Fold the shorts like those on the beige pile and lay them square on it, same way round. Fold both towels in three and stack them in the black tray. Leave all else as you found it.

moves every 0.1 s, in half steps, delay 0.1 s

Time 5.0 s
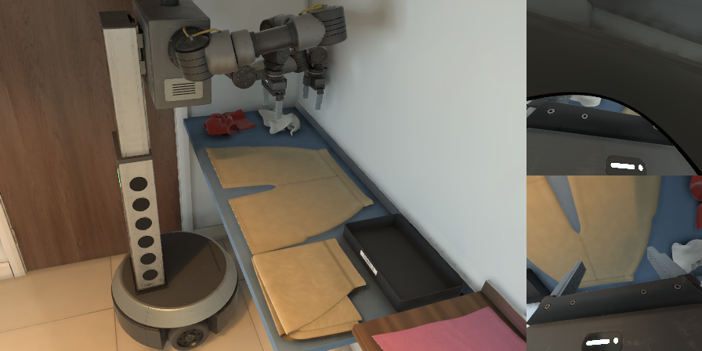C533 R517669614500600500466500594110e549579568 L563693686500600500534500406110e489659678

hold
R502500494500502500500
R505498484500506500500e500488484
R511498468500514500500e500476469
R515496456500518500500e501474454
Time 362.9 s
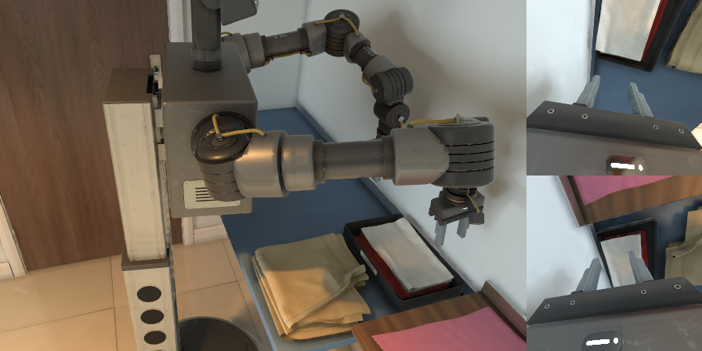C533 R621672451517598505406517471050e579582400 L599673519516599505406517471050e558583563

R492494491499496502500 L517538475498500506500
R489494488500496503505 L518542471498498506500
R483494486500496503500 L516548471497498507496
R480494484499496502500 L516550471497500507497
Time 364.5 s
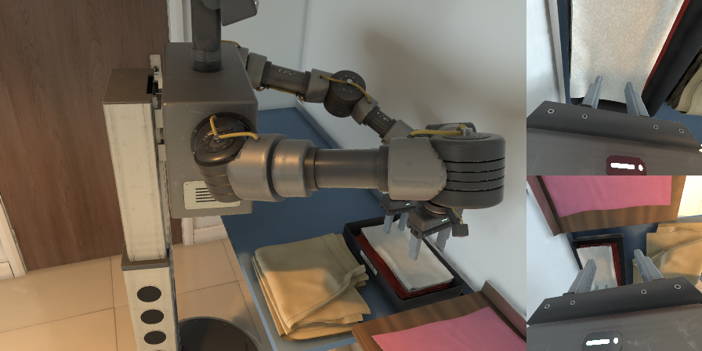C533 R600670436509600503409510459068e573578382 L608712503500600500405500470040e560616532

R487500494500498503500 L500510500
hold
hold
hold
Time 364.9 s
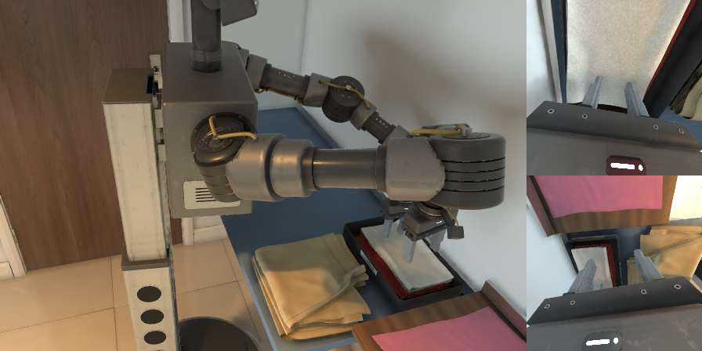C533 R597670435508600503410509458068e572577380 L608714503500600500405500470040e560618530

L500502500
L500504500
L500506500
L500508500
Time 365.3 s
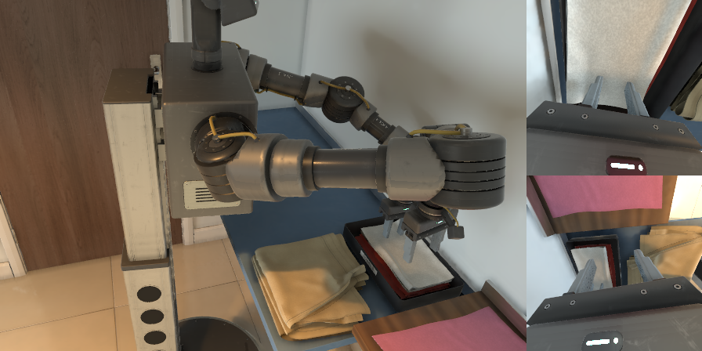C533 R597670435508600503410508458068e572577380 L608715503500600500405500470040e559618530

L498508499
L500508500
L500506500
L499508502
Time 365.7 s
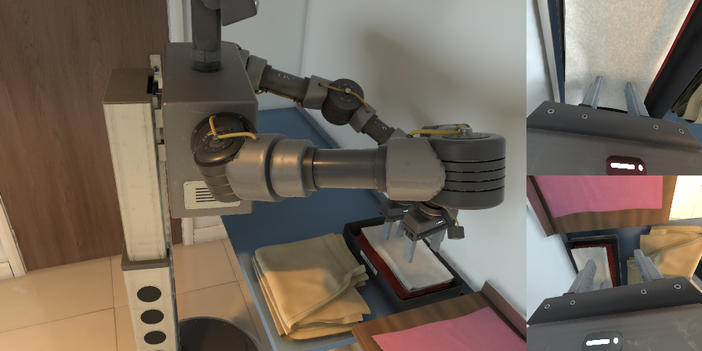C533 R597670435508600503410508458068e572577380 L609716503500600500405500470040e559620529

L499508502
L499508502
L500506500
L500506500
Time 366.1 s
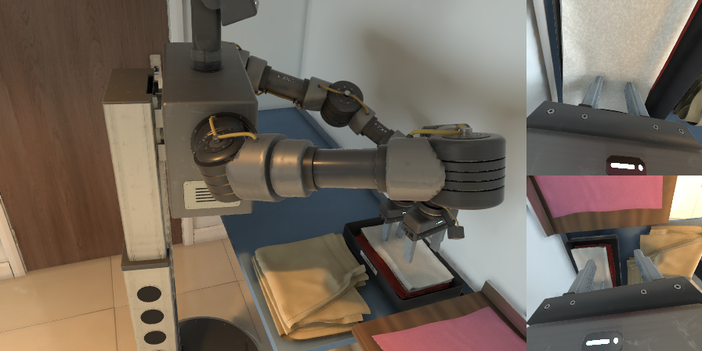C533 R597670435508600503410508458068e572577380 L608718503500600500405500470040e559621529

L500506500
L500508500
L500508500
L500508500
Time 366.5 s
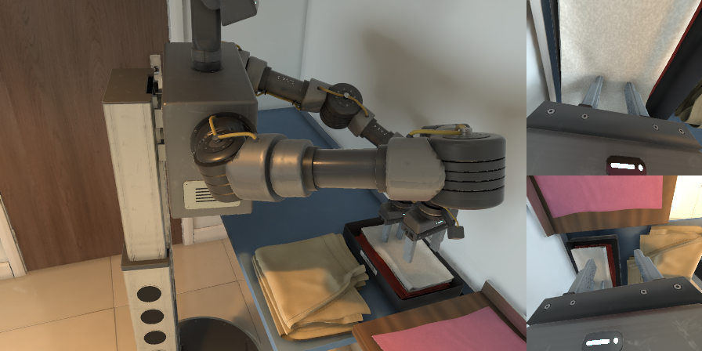C533 R597670435508600503410508458068e572577380 L608719503500600500405500470040e558622528

L500506500
hold
L500498500
hold
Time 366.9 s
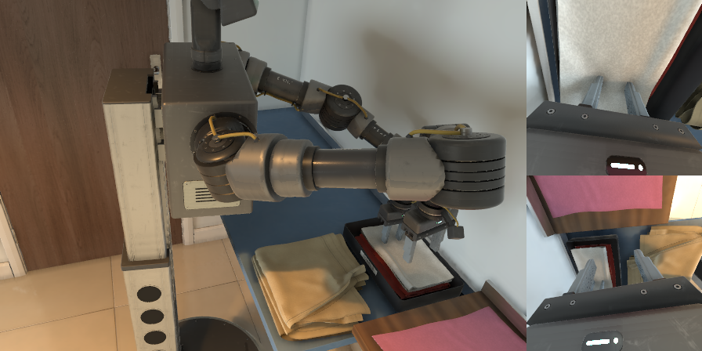C533 R597670435508600503410508458068e572577380 L608720503500600500405500470040e558623527

hold
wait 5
L498502499
L496502499
L494502498
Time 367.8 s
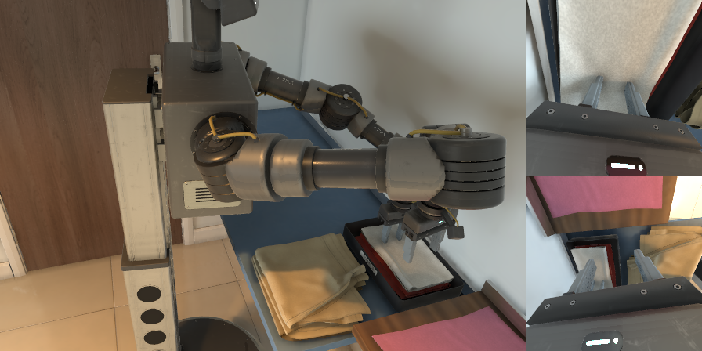C533 R597670435508600503410508458068e572577380 L608720503500600500405500470040e558623527

L491500498
L491500498
L491500498
L491502498
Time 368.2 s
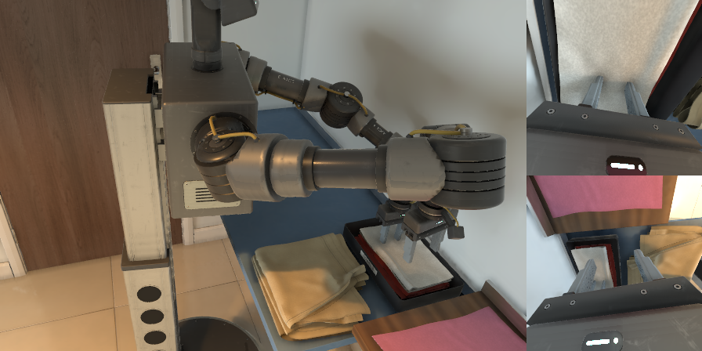C533 R597670435508600503410508458068e572577380 L607720502500600500405500470040e559622529

L491502498
L493500497
L494500498
L493500499
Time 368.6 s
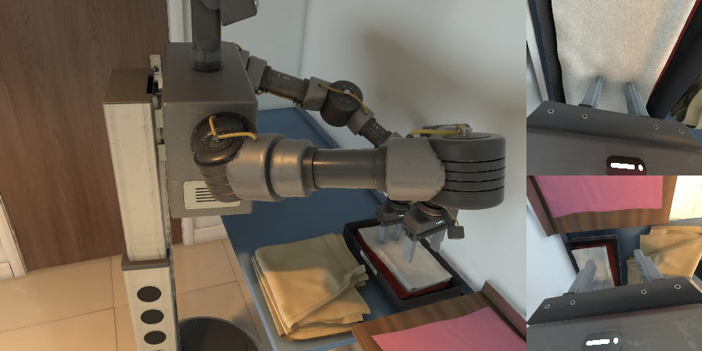C533 R597670435508600503410508458068e572577380 L606720502500600500405500470040e559622531

hold
hold
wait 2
L500498500
L500492500
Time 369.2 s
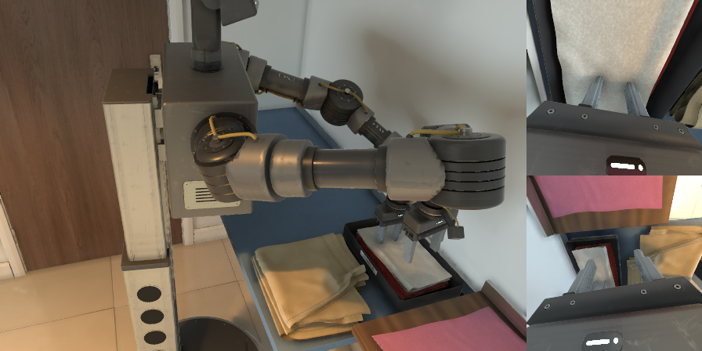C533 R597670435508600503410508458068e572577380 L605720502500600500405500470040e559621532

L500482500
L500470500
L500460500
L500448500
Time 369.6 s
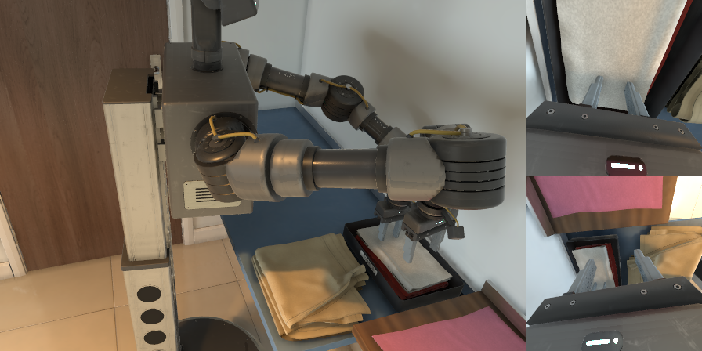C533 R597670435508600503410508458068e572577380 L605716501500600500405500470040e560619533

L499440502500500500506
L496434502500498500500
L490436502501498498511
L486438504
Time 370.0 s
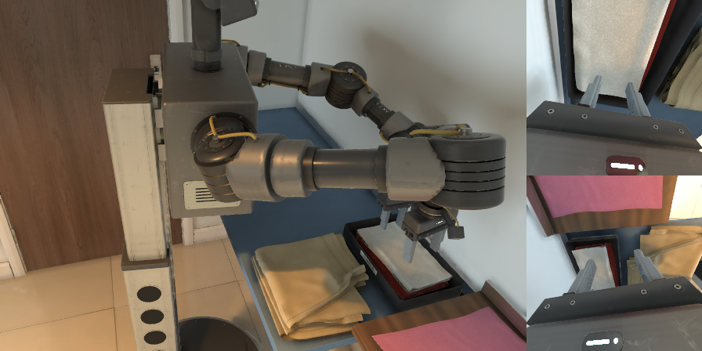C533 R597670435508600503410508458068e572577380 L604702502501600500405501469051e562608539

L479440504500498497504
L474442507500498497500
L468444508501498498505e499446536
L464446509501500498500e496438533
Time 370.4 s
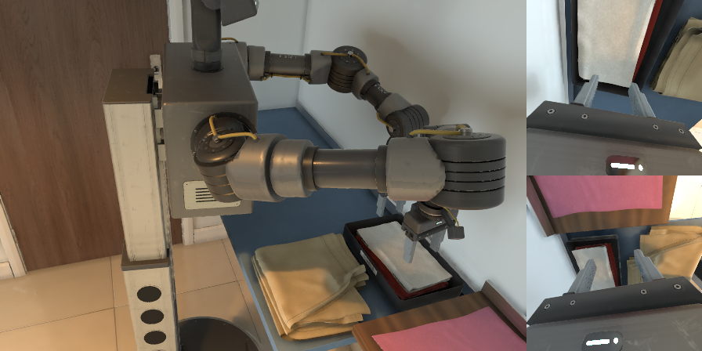C533 R597670435508600503410508458068e572577380 L600692503503600501405503468060e562602545

L458450510501498498503e494438529
L456454510e493448531
L453456511501498498504
L451460512e490460531
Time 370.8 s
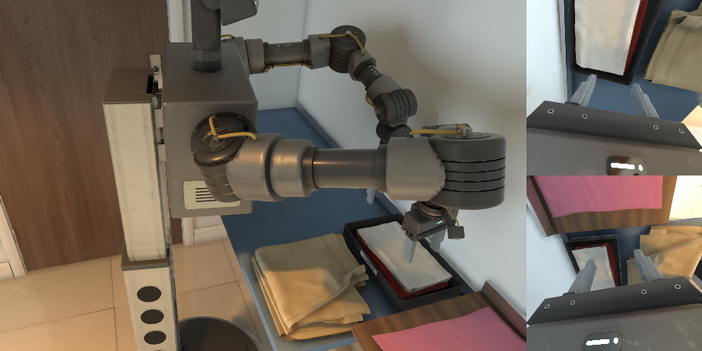C533 R597670435508600503410508458068e572577380 L592682505505600501406505467067e561590552

L449462512501500498504e488450524
L446464513e487450523
L444466511500498500503
L446468513500498500500
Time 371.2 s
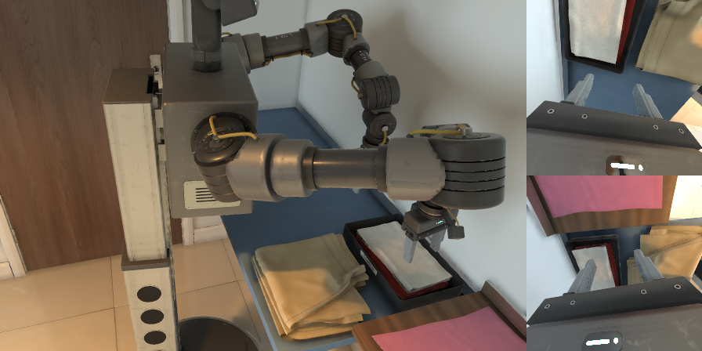C533 R597670435508600503410508458068e572577380 L582674507506600502406507467074e559581557

L445470514501498498503
L442472515
L441476512
L448478510500500500500e487464510
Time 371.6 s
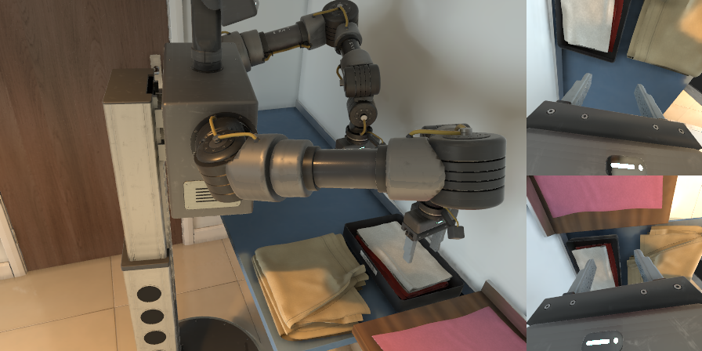C533 R597670435508600503410508458068e572577380 L569668510508600503406508466077e556575563

L456484510500500500503e485456503
L465488508e487464500
L475492505500498500500
L486496504
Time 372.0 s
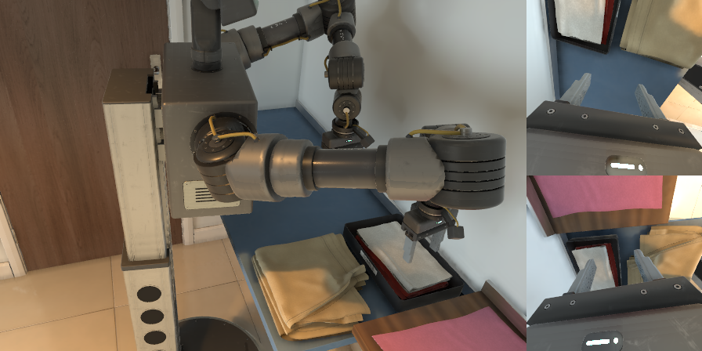C533 R597670435508600503410508458068e572577380 L562665511508600503406509466080e554569564

hold
hold
hold
hold
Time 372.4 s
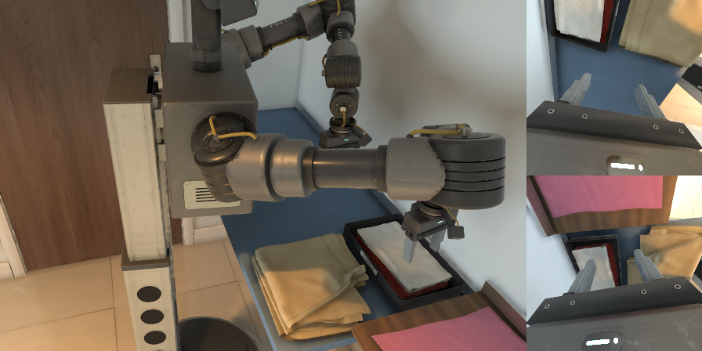C533 R597670435508600503410508458068e572577380 L561665512508600503407509465080e554568564

hold
hold
hold
hold
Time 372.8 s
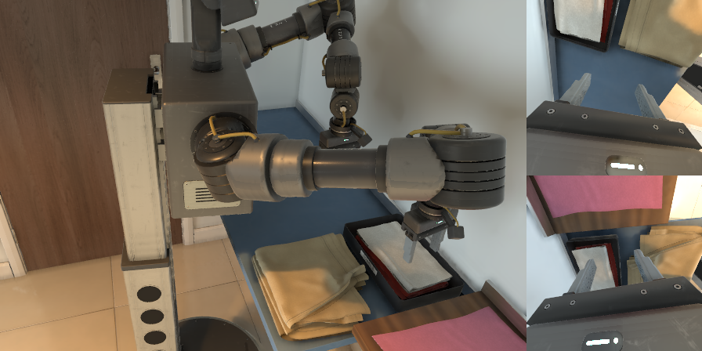C533 R597670435508600503410508458068e572577380 L561665512508600503407509465080e554568564

hold
hold
hold
hold
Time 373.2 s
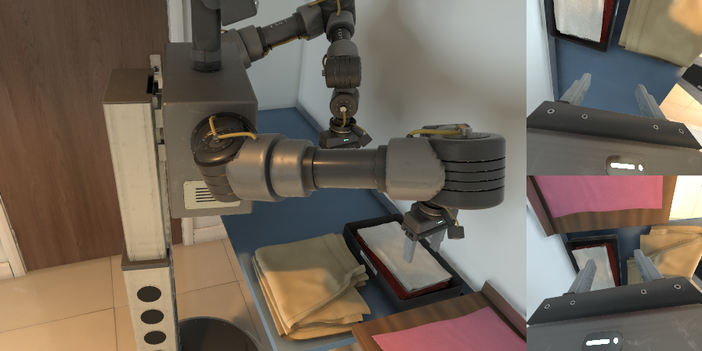C533 R597670435508600503410508458068e572577380 L561665512508600503407509465080e554568564

done
